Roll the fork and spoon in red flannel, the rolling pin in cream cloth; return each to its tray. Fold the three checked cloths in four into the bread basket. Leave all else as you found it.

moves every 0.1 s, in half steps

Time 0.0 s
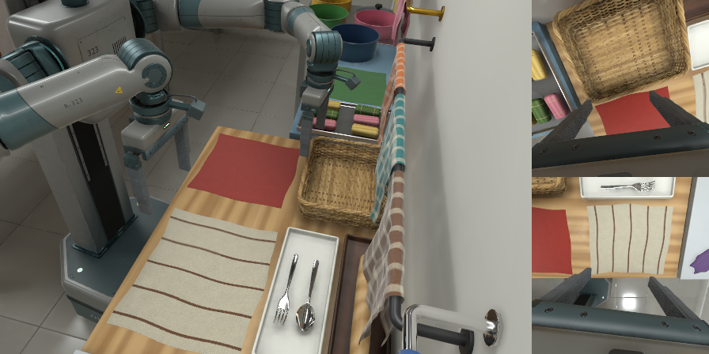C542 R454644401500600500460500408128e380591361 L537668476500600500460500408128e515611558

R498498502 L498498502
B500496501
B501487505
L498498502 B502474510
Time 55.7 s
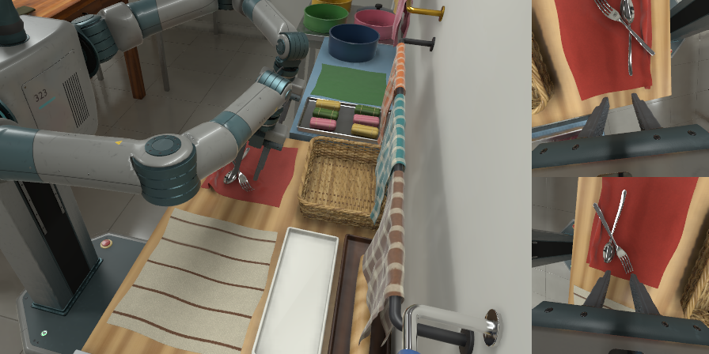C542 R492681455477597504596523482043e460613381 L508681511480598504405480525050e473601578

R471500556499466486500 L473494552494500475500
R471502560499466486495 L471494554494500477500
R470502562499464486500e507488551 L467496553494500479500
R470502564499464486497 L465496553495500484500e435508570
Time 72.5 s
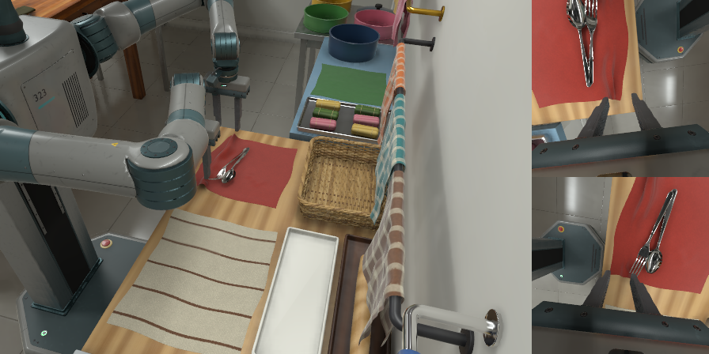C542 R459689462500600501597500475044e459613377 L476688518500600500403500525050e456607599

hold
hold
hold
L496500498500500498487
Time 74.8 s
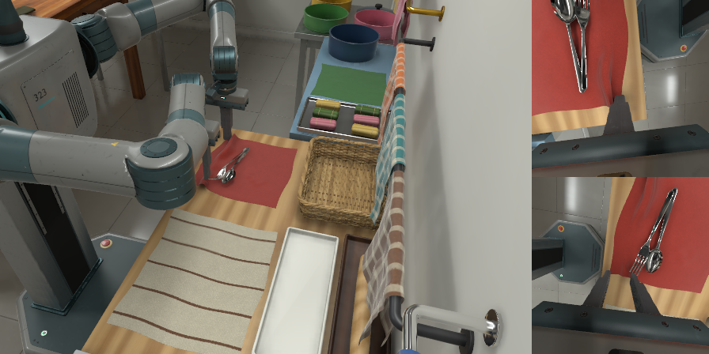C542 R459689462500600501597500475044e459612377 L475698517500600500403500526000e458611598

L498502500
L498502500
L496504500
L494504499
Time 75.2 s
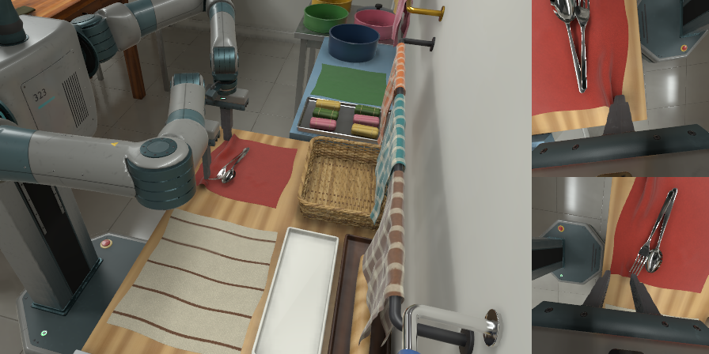C542 R458689462500600501597500475044e459612377 L475698517500600500403500526000e458611598

L488502501
L484502503
L482502504
L479502506
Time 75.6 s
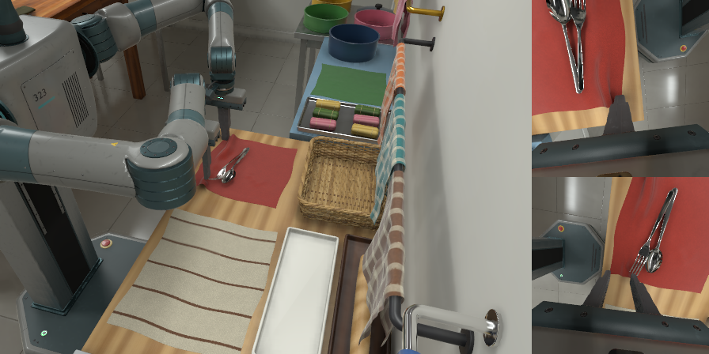C542 R459689462500600501597500475044e459613377 L473698518500600500403500526000e458611598

L477502506
L475502506
L475502506
L477502506
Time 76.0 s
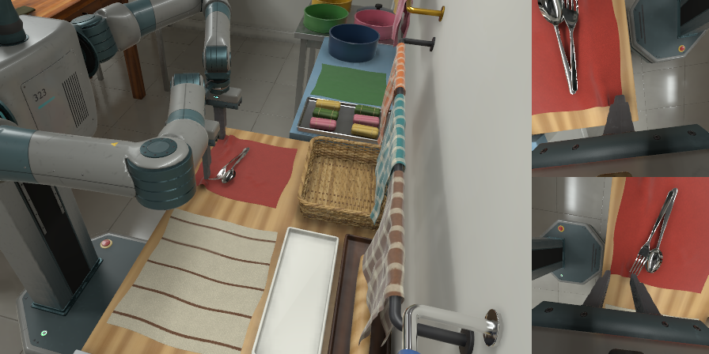C542 R458689462500600501597500475044e459613377 L470698519501600500403501526000e456612600

L478502504
L480500504
L484500503
hold
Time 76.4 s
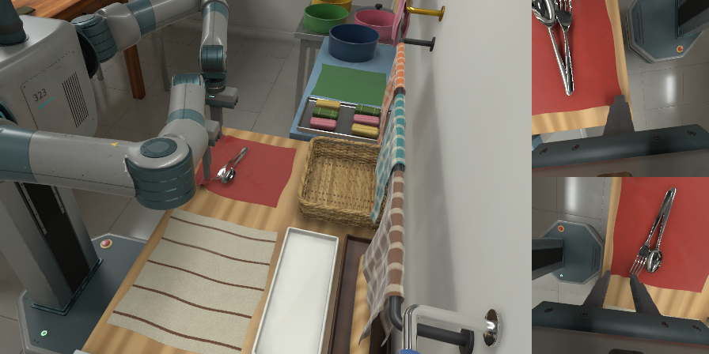C542 R459689462500600501597500475044e459613377 L467698519500600500403500526000e455612601

L494500501
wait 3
R498502500498500500500 L498496500
R498506500 L498490502500500500510
R496510500 L498486500500500498508
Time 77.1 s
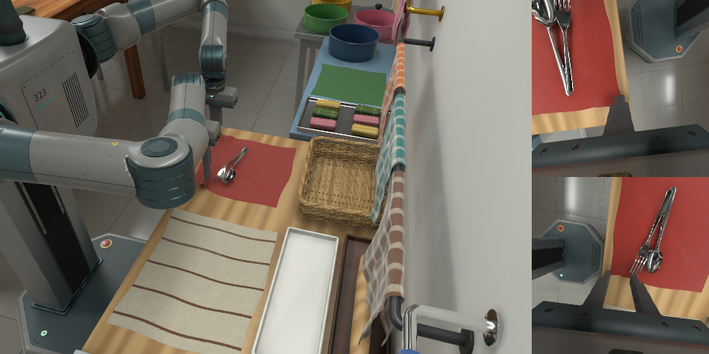C542 R459690462500600500597500475044e459613378 L467698519500600500403500526006e455612601

R496512500 L500484500500500498513
R496514500 L504486496
R496514500 L509490495502498500518
R496512500 L515494491
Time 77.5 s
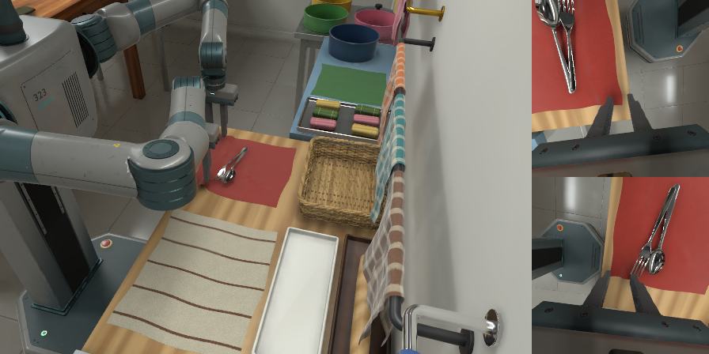C542 R458692462500600500597500475044e460614378 L468696519501600500403501526036e455611601

R496512500 L519496490500500500509
R496512500 L519496492
R496512500 L517498493
R496512500e500504500 L511500495
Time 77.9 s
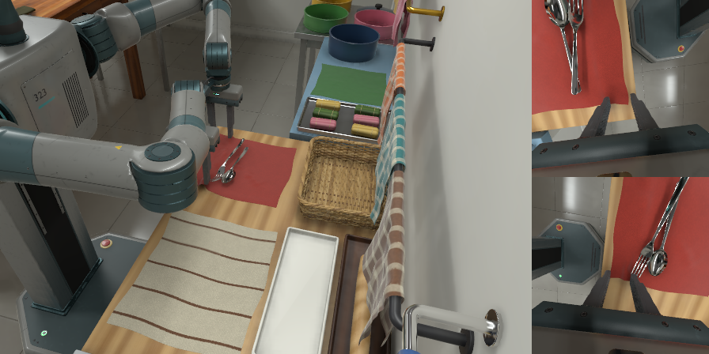C542 R458694462500600500597500475044e460616378 L471695518501600500403500526045e456611600

R496512500 L507506495e509498491
R496510498 L502508496e507500495
R498508498 L502508498
hold
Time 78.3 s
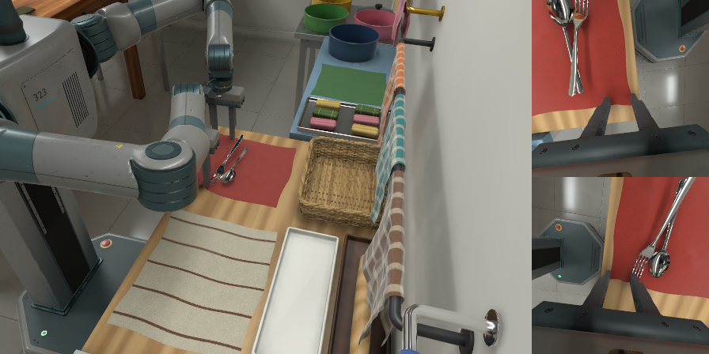C542 R458696462500600500597500475044e460616379 L472697518500600500403500526045e457611599

hold
hold
hold
L498482498
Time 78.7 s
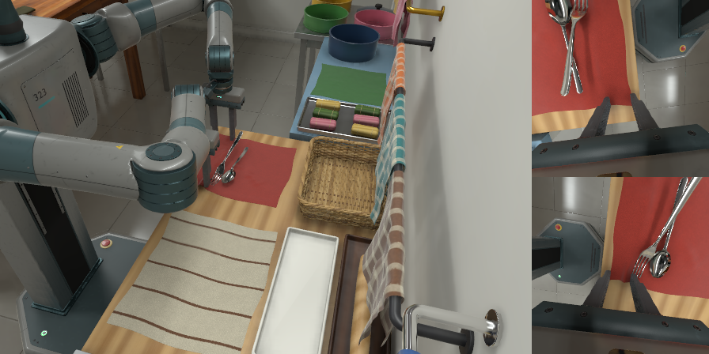C542 R458697462500600500597500475044e460616379 L473697518501600500403500526045e457611599

L498466496500500500496
L499448494
L499442490500500502497
L501442488
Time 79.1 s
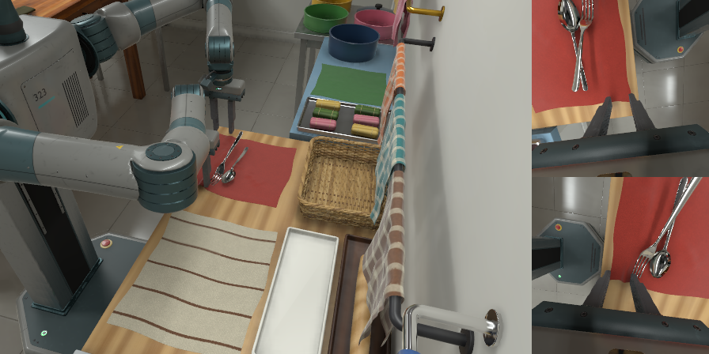C542 R458697462500600500597500475044e460616379 L473690517500600500403500526039e457608599

L503448484500502500497
L504452474500506500500
L507456465500510500500
L508460455500512500500e534466459
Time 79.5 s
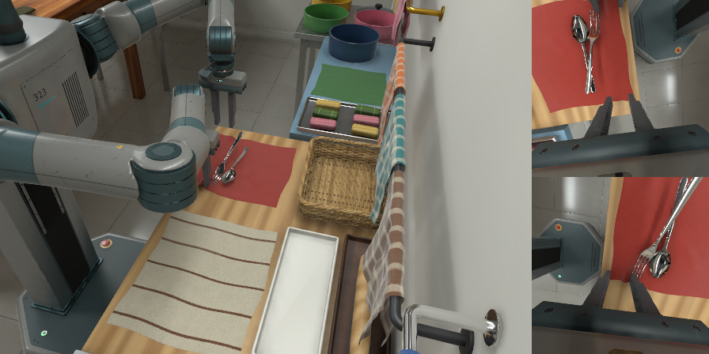C542 R458697462500600500597500475044e460616379 L474681512500600500404500529036e459604596

L510464451500514500496
L513472447500516500500
L513482447500516500500
L513496445500514500500
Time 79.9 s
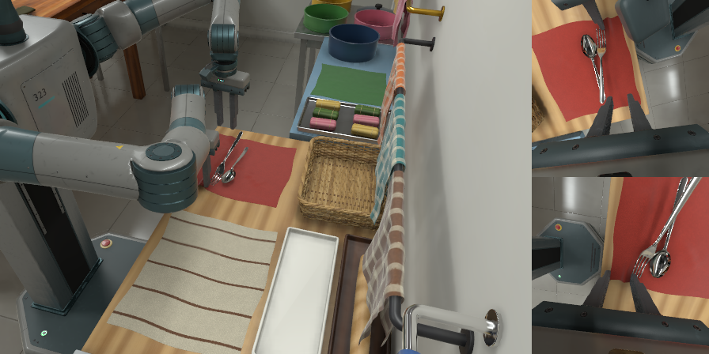C542 R458697462500600500597500475044e460616379 L476677505500600500407500537032e466599588

L515506445500514500495
L515516443500514500500
L515522443500514500500
L512524451500510500500
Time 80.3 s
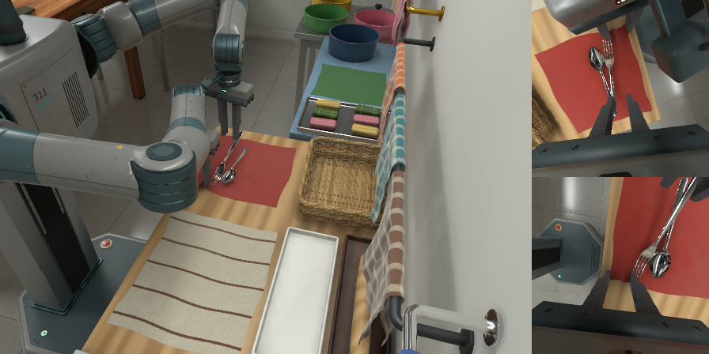C542 R458697462500600500597500475044e460616379 L480680494499600501411499545027e473599578

L512520461500508498500
L504512476
L501504488
hold
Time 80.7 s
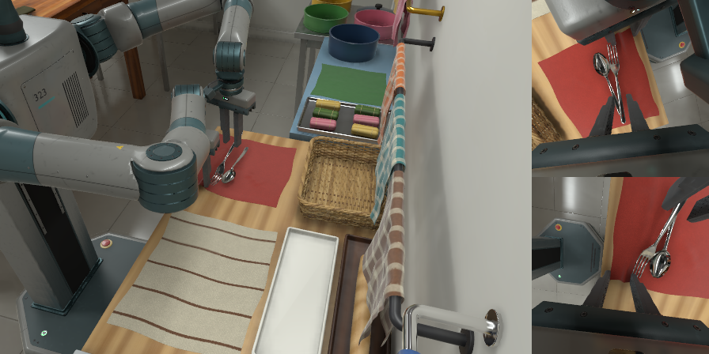C542 R458697462500600500597500475044e460616379 L481682490500600501412500548027e476600573

hold
hold
L498504500500500500497
L498512500500500500494
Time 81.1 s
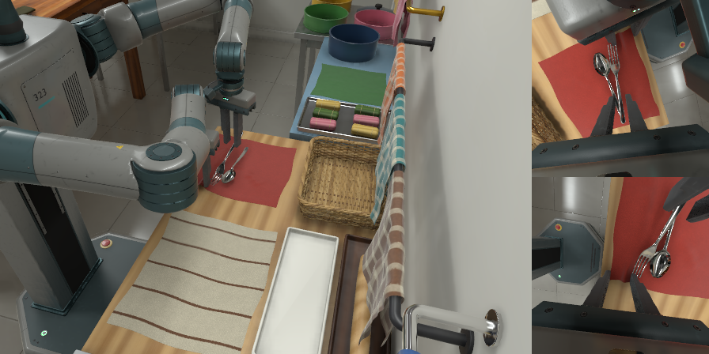C542 R458697462500600500597500475044e460616379 L481682490500600500412500548024e476600573

L498520500
L496522500
L496520498
L496516498e502504498
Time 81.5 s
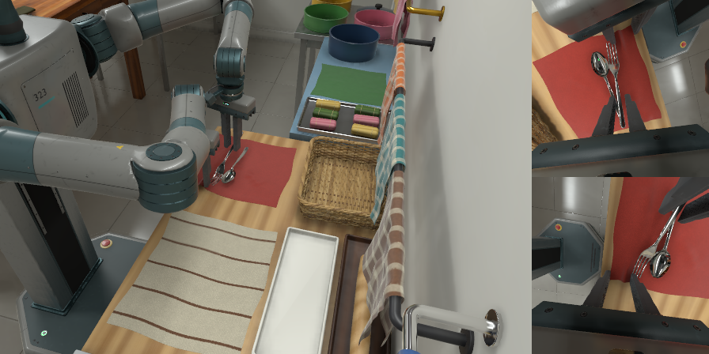C542 R458697462500600500597500475044e460616379 L481686490500600501412500548021e477603573

hold
hold
hold
hold
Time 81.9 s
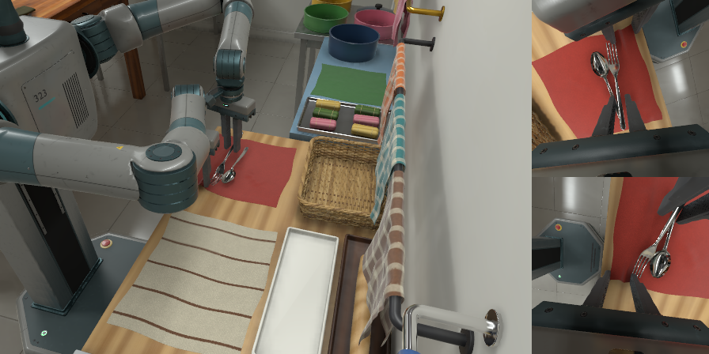C542 R458697462500600500597500475044e460616379 L481688490500600500412500548021e477602573

L498500500500500500479
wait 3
L498498498
hold
hold
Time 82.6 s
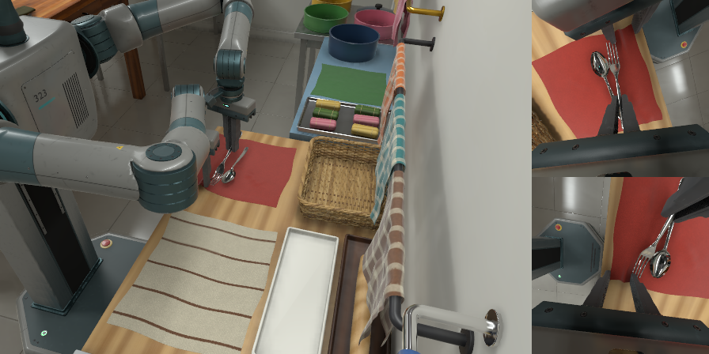C542 R458697462500600500597500475044e460616379 L481688490500600500412500548009e477602573

R494494499
R490490497
R486484497
R484482495
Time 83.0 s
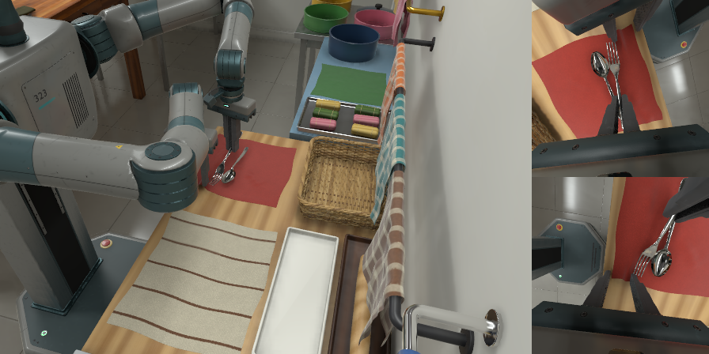C542 R456695462500600500597500475044e460615379 L481688490500600500412500548009e477602573

R486482495
R489484491
R491484489 L498498500496500502500
R491486487 L500498500489498505500
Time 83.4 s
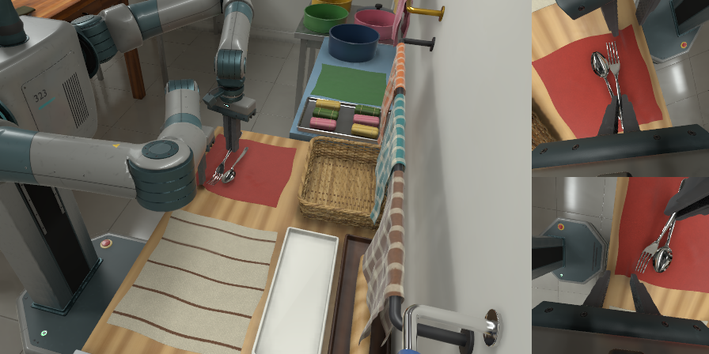C542 R455693461500600500597500475044e459614377 L481688490499600499412500548009e477603573

R493488485 L502496502481496508500
R493488483 L504496502475496512500
R493490483 L506496505470494515500
R493492487 L508496503468494517500
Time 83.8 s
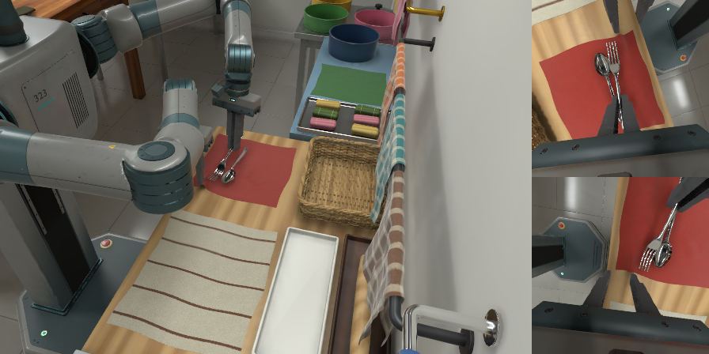C542 R454691458500600500597500475044e459612375 L482688491493599487411500546009e472607582

R495494491 L508498503468492515500
L510500501471490513500
L510504501471488513500
R500498498 L512508501469488513500
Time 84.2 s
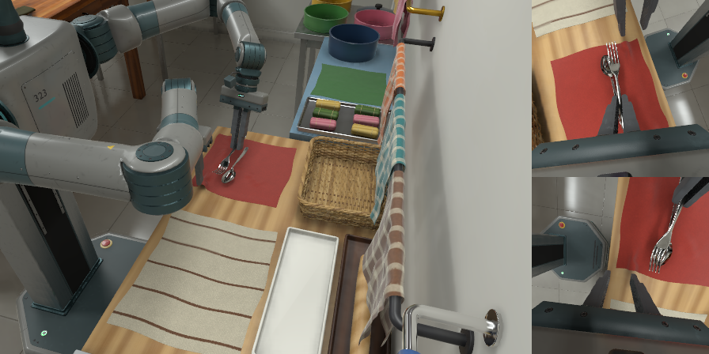C542 R454691458500600500597500475044e458612374 L484688491485593466408499540009e465613591

L512512501469488511500
R500500498 L512514501471486509500
R500500498 L510514499477488508500
L508510499481490506500
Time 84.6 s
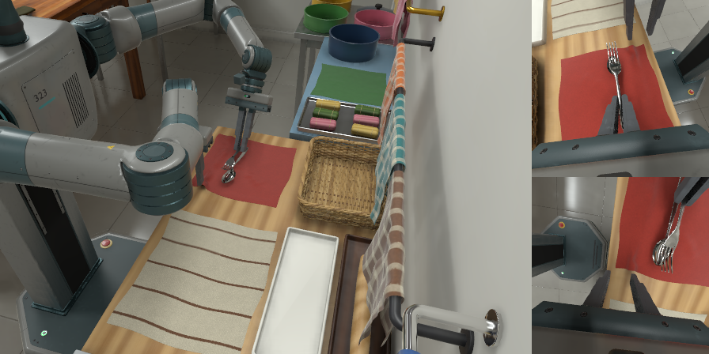C542 R454691457500600500597500475044e458612374 L486691492482585450406500533009e458619598

hold
R498498498
L500498498
Le504492498
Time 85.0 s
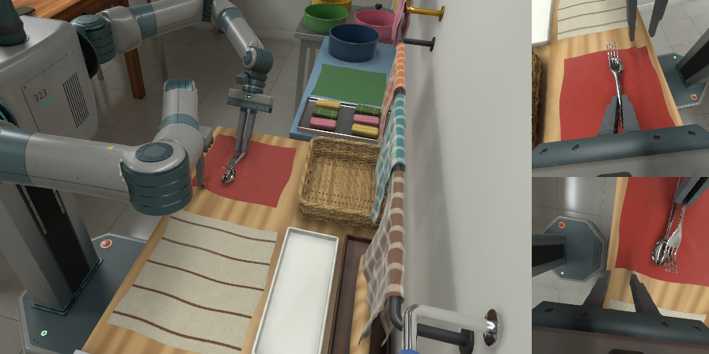C542 R454691457500600500597500475044e458612374 L487691492482583447405500531009e457620600

hold
hold
hold
hold
L496500500502500500500
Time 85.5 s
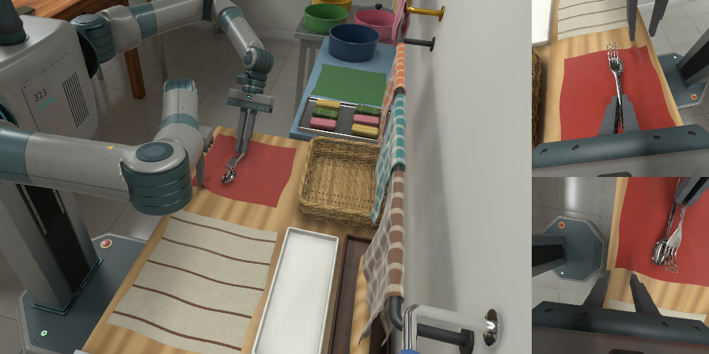C542 R454691457500600500597500475044e458612374 L487691492482583447405500531009e457619599

L496500500506502499500
L496502500510502497500
L498502498512504495500
L498504500512504495500
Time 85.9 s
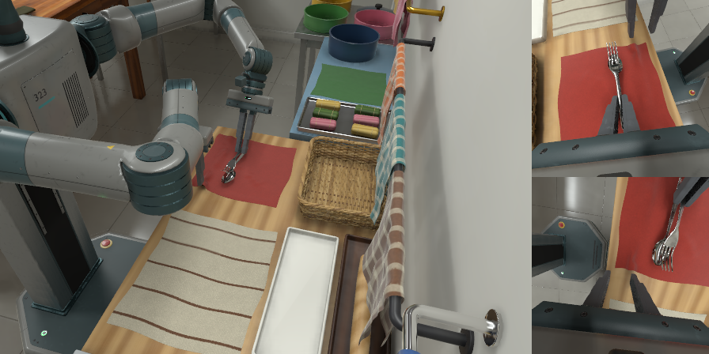C542 R454691457500600500597500475044e458612374 L487692492483586452406500533009e459618598

L498504500512504495500
L496502500511502495500
L496500498508502497500
hold
